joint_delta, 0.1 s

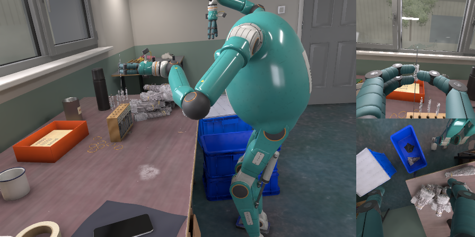R joints -28 103 69 108 113 -112 -63, 299 -451 1141, 0 0 -100, 0 100 0, 126, tips 0 -75 146, 12 74 147, -12 74 147. L joints 30 57 -25 135 -29 -73 164, 537 306 1093, 97 23 12, 23 -97 0, 3, tips 0 11 129, 12 -9 130, -12 -9 130. Torso joints 464. Base. Camera -108 1318 1273, 34 -87 -35, -94 -34 -8

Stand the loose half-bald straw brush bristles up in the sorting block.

R500500501500500499500500 L440428525449431582493497t500494497i500504498m500504498 B500500500
